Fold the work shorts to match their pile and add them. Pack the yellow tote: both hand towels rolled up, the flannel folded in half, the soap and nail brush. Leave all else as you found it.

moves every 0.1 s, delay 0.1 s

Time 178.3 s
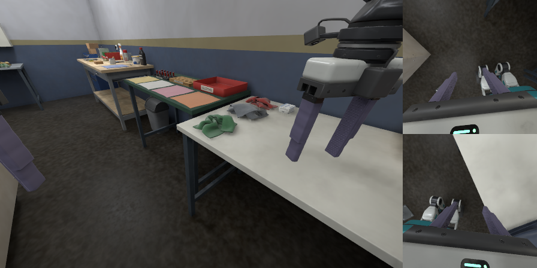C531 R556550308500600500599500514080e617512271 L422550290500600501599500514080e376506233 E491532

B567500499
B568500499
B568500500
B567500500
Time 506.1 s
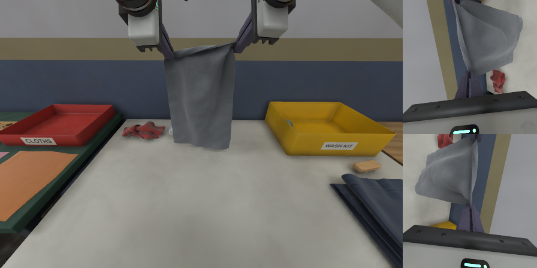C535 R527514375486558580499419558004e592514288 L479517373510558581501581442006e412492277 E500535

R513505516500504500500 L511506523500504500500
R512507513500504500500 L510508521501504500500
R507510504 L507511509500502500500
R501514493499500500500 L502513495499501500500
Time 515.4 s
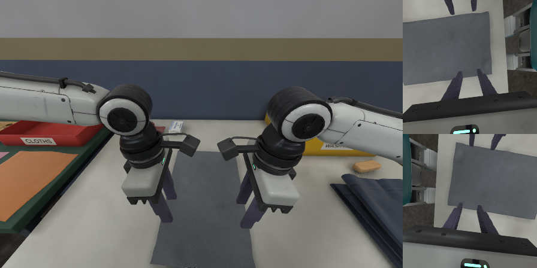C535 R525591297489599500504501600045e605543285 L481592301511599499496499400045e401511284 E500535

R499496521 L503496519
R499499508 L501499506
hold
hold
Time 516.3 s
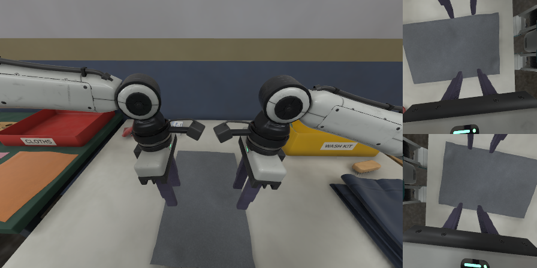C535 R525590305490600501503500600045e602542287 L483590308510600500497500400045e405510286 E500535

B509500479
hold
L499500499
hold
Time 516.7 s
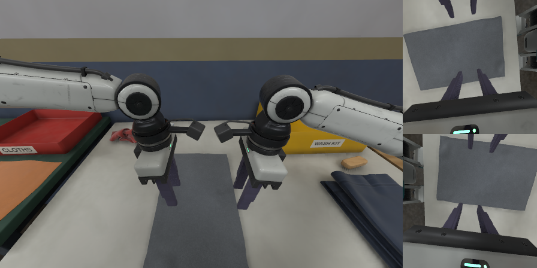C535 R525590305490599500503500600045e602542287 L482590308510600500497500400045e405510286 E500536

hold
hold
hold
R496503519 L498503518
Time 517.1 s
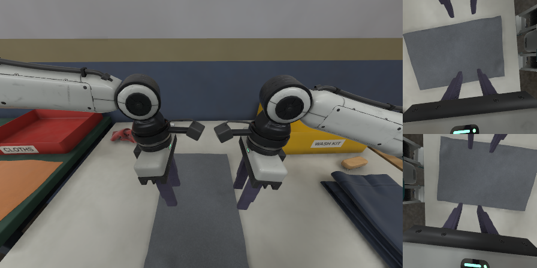C535 R525590305490600501503500600045e602542287 L482590308510600500497500400045e405510286 E500535

R493506538 L497506536
R491508546 L496508544500499500500
R491507546500499500500 L496507543e513508510
R491506545 L496506543e515507510
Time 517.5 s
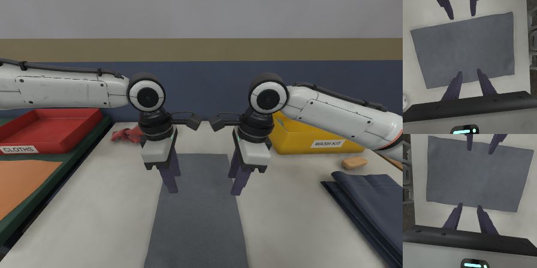C535 R523592318490600500503501600045e597543290 L481592320510600499497500400045e407514289 E500535

R492507545501499500500 L496506543501499500500
R492507546 L496507543
R491507546 L496507543501499501500
R491506546 L497507543
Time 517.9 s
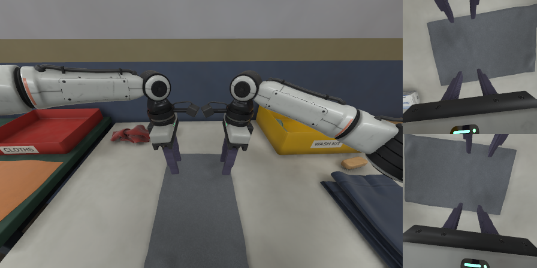C535 R519595337490600499501501600045e586543295 L480595339510600499498500400045e414519294 E500535

R492507544501499499500 L497507542e527512510
R495509534 L498509533500500500500e524511507
R498512524501500500500 L499512522
R500513519 L501513518500500500500
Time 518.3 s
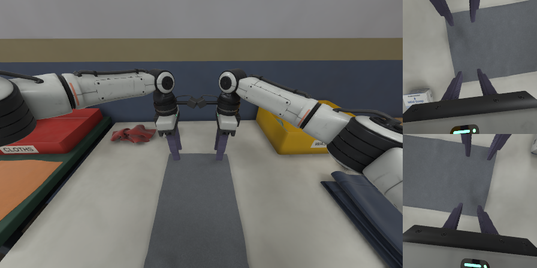C535 R516599355491600498500502600045e570542299 L478599355509600499499499400045e426525298 E500535

R499514518500500500500 L501513518
R499513518499500500500 L500513518499499500500
R499513516 L499513516
R500511510500500500500 L500512510500500500500
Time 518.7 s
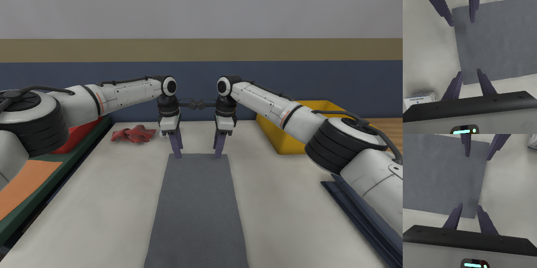C535 R516605363491600497500503600045e560543300 L479605363509600497499497400045e435532300 E500535

R500510504 L501510503
R500509501500500500500 L500509501500500501500
R500510500499500500500 L500509500499500501500
R500510500 L500510500499500500500
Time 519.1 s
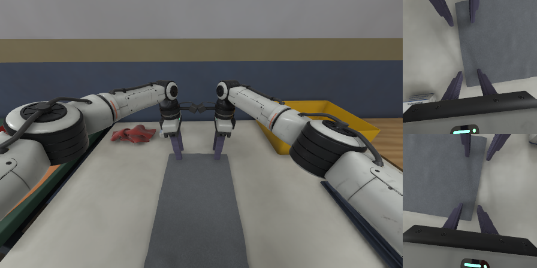C535 R516609365491599496500504600045e554544300 L479609366509600496499496400045e440536301 E500535

R499509500 L500509500
R500505500 L500505500
R500503500
hold
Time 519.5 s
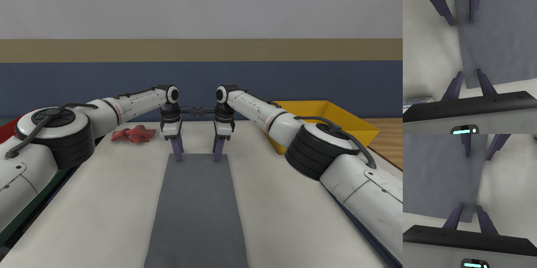C535 R516612365491599495500505600045e552546300 L479612366509599495499495400045e441538301 E500535

hold
R500503499499500500493 L500503499500500500493
R500503498499500500486 L500503498500500500486
R500503497 L500503497
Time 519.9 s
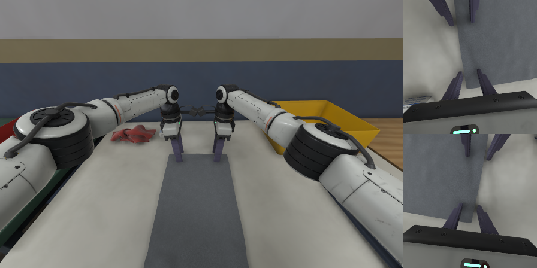C535 R516612365491599495500505600045e551545300 L479612366509599495499495400045e441538301 E500535

R500503496500501500479 L500503496500500500479
R500503496 L500503497
R501503498500500500493 L500503498500500500493
R501503497500500500500 L500503497
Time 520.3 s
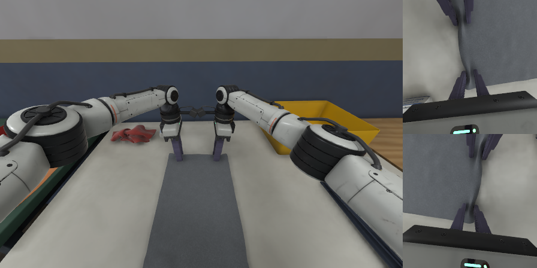C535 R516612364491599495501505600017e555546300 L479612364509599495499495400017e438537301 E500535

R500504497501500500494 L500504497500500500494
R500503497 L500503496
R500503497500500500496 L500503497500500500496
R501503497 L500503497
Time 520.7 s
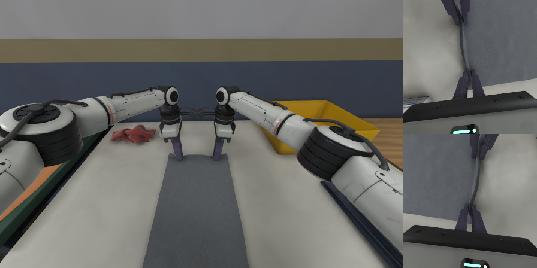C535 R516612363491600496501504600007e559547300 L479612363509600496499496400008e436536301 E500535

R501504497500500500500 L500504497501500500500
R500503497e507499499 L500504497
R500503497500500500500 L500503497
R501503498501500500500 L500503498501500500500
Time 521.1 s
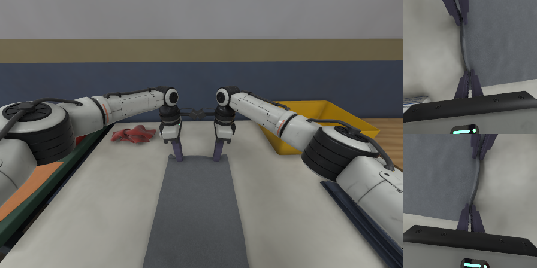C535 R516612362491600497500503600007e561547300 L479612362509600497499497400008e434536301 E500535

R501501498501500500500 L500502498
R500501499502500500500 L500501498501500500500
R500500500503500500500 L500500499503500500500e492494499
R501498500507500500500 L499499499508500500500e482487497
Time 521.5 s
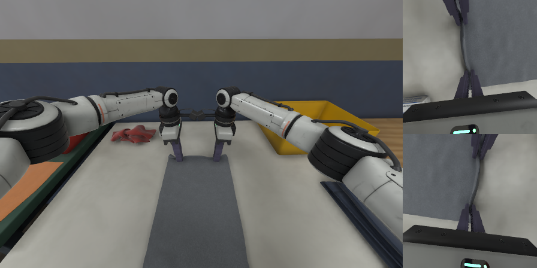C535 R516612361491600500500500600007e564547300 L479612361509600500499500400008e431535300 E500535

R500496499512501500500 L499497499512500500500
R500495498515501500500 L499496498515500500500
R500495498515500500500 L500495499515500500500
R500495499515499501500 L500494499515500500500
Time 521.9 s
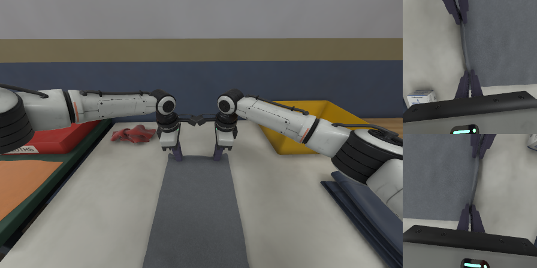C535 R516610361492598518501482598006e575548298 L478610361509598519499519402007e421528298 E500535

R500495499514499501500e523498494 L500495499514500500500e485485492
R500497499509500500500 L500497498509500499500e492489495
hold
L500500501
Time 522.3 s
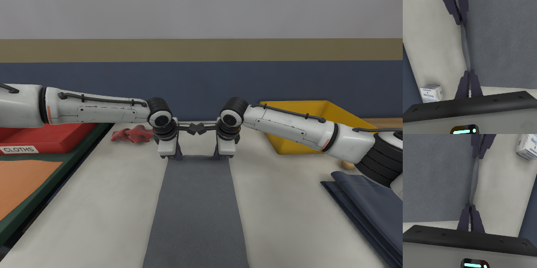C535 R516608360491593535501465594006e584548296 L478608360509593535500535406006e415522295 E500535

hold
hold
R500499499506500500500 L500499498506500501500
R500498497513500500500 L499498497513500501500
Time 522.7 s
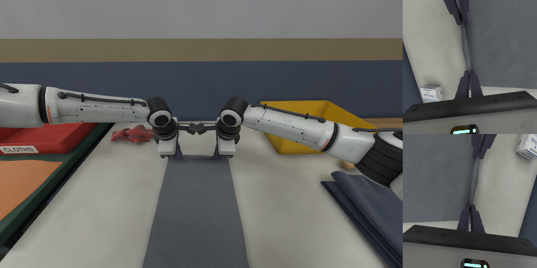C535 R516608360492593535501465594006e584548295 L479608361509593535500536407006e415522295 E500535

R501497496516500500500 L499497496515500500500
R500497497515500500500 L500497497515500500500
R500498497515500500500 L500497497515500500500
R500497496515500500500 L500497496515500500500
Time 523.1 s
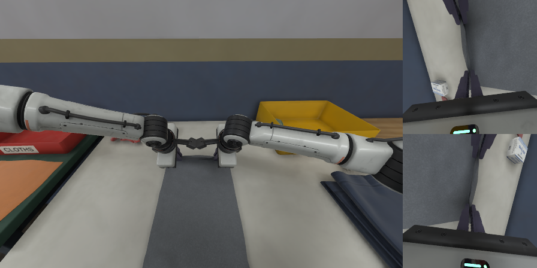C535 R516607359492583556501444583006e591549293 L479607359509583555499556417006e412519293 E500535

R500498495514500500500 L500498496515500500500
R500499496513500500500 L500500496514500500500
R500501496513500500500 L500501496513500500500e498509502
R500500496513500500500 L500501496513500500500
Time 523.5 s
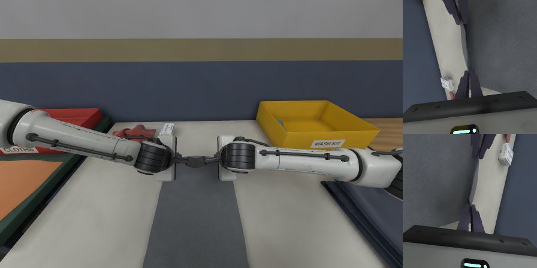C535 R516606357492569572500428569006e594553291 L478606357509569572500572431006e409521292 E500535

R500500495513500500500 L500499496513500500500
R500500495513500500500 L500500496513500500500
R500502496509500500500 L501501496509500500500
R500504496505500500500e500504499 L501503496505500500500e499514502
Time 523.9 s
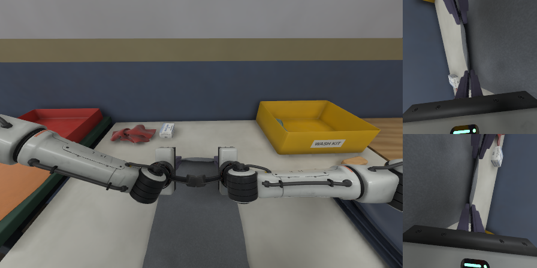C535 R516606355492554583500416555006e595558289 L478606355510554583500584445006e409527294 E500535

R500504496503500500500 L500504496503500500500e497515501
R500503496502500500500 L500504496503500500500e495515500
L500501498501500500500
R500500499499500500506 L500500499499500500506
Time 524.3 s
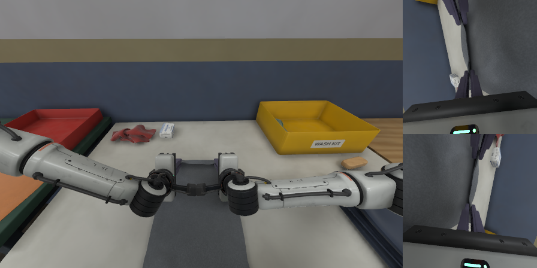C535 R516608353492551586500414551006e595559289 L479608353510551586500586449006e409533294 E500535

L500498500
R500498500499500500512 L500499499499500500512
R500498500499500500500 L500498499
R500498499499500500506 L500498499498500500506
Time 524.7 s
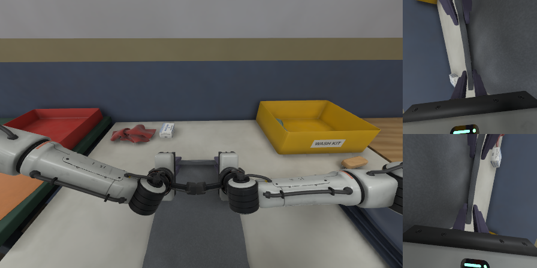C535 R516607353492552585501415552018e595559289 L479607353510552585500585448018e408533294 E500535

R500498499498500500500
R500499499 L500499499498500500500
R500499496499500500500 L500499496
R500499493499500500500 L500499493
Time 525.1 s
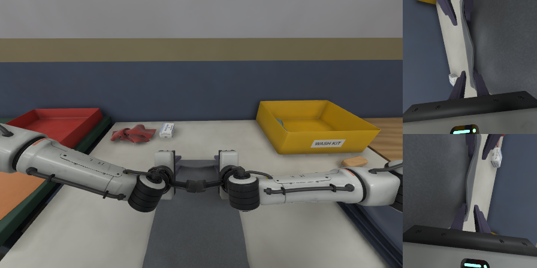C535 R516606352492554584501416554024e596558289 L479606353510554584500584446024e408531294 E500535

R500499491 L500499491499500500500
R500499491499500500500 L500499491
R500499491 L500499492
R501499491499500500504 L499499492499500500504
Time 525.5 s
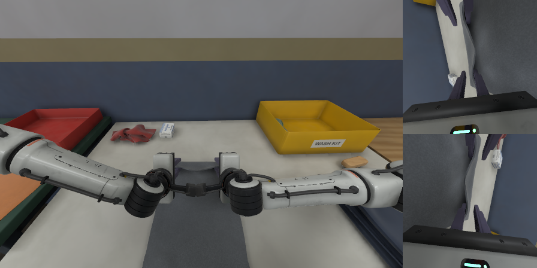C535 R516605349491555583501417555024e596558289 L479606349510555583500584445024e407531293 E500535

R501499490498500500500 L500498489498500500500
R500498488 L500497488498500501500
R500497487498500500497 L500497487498500501500
R500497488497500499500 L500497488497500500500
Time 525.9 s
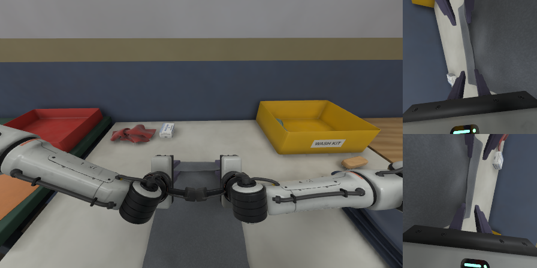C535 R516605344491557582500418557028e597558288 L478605344509557582499582443028e406530293 E500535

R500494493492500499500 L500495493493500500500e496486496
R500492498487501500505 L500492498487500500500e496477493
R500490500485501500500 L500490499485500500500
R499490499485500500507 L500490499484500500504
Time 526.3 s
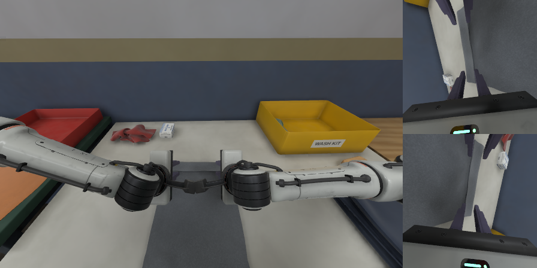C535 R516602341492568573501427568025e597555289 L478602341509567573499574432028e405525291 E500535

R500489499485500500500e500482503 L500490499484500500500
R500490500484500500500e497482504 L501490500484500500505
R500494505483500500500 L500494504484500500500
R500498509482500500503 L500498509482500500500
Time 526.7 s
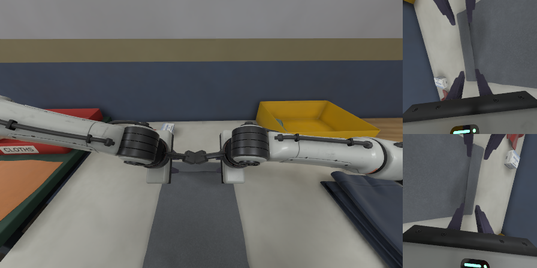C535 R516598341492583555501445583032e596547291 L478598342509583555499556417033e403517288 E500535

R500499511482500500500 L500499512482499500500
R500499512482500500500 L500499511482500500503
R500499512482500500500 L500499510482500500500
R499499511483500500503 L500499511482500499500
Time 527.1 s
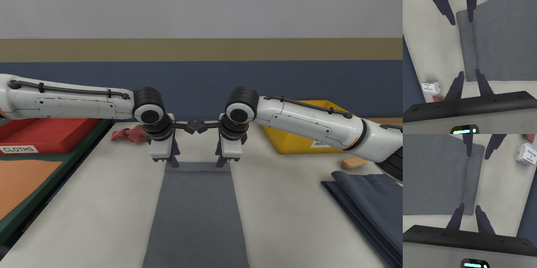C535 R516597346492595530501470595035e590544294 L478597346509595531499531405036e407517290 E500535

R500498511483500500500 L500499511482500500500e523509512
R500498510484500500500 L500498510483500500500e527508512
R500498506490500500500 L501498506490500500500
L500500502497500500505
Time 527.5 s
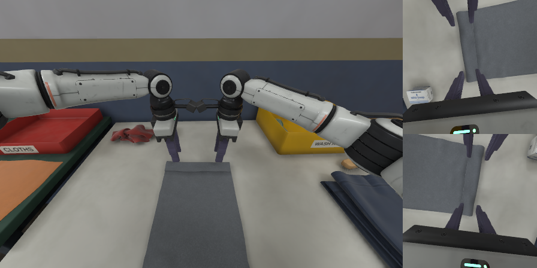C535 R516597350491599506500494600038e579542297 L479596351509599505499505400036e417521295 E500535

hold
hold
R501501501
L499500501501500500505
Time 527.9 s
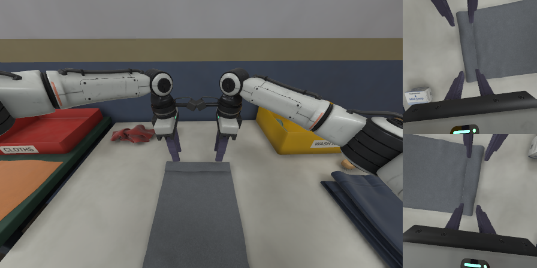C535 R516596350491599505500495600038e577542298 L479597351509599505499505400041e419522296 E500535

L500499500500500500497
hold
L500500500500500500500
hold
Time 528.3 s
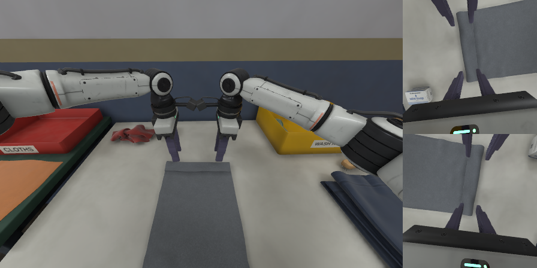C535 R516596351491599505500495600038e577542298 L479596351509599505499505400038e419522296 E500535

hold
R500508502498501500500 L500508502499500500500
R499515504497501500503 L500516505497500500500
R498519505497500500500 L499519506497501500500
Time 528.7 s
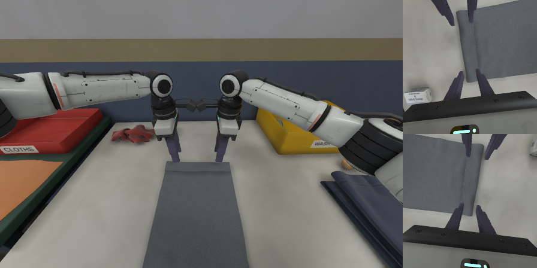C535 R516599351491600503501497600038e577543298 L478599352509600504499504400038e419522296 E500535

R499518505497500500500 L499518505497501500503
R499514502 L500514503
R500510501500501500496 L500510501
R500508500 L500508500
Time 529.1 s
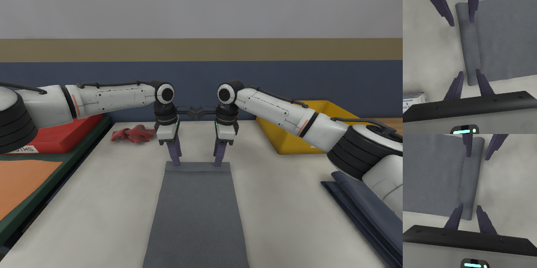C535 R515606353491600500501500600041e573546298 L478606353509600500498500400041e422528298 E500535

R500508500 L500508500500500500496
R500508500 L500508501
R501508500 L500508501
R501508500 L500508500
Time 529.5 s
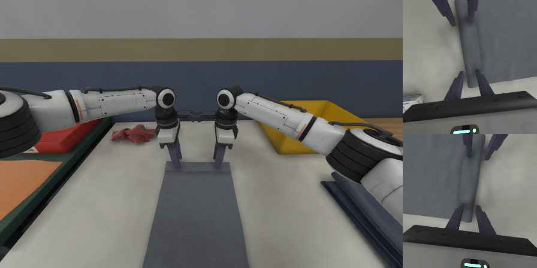C535 R515609352491600500502500600037e573548298 L478609353509600500498500400037e422530298 E500535

R500508500500500500495 L500508499500500500496
L500505499
R500503499500500500496 L499503498500500500495e498498499
R500503498 Le499496499
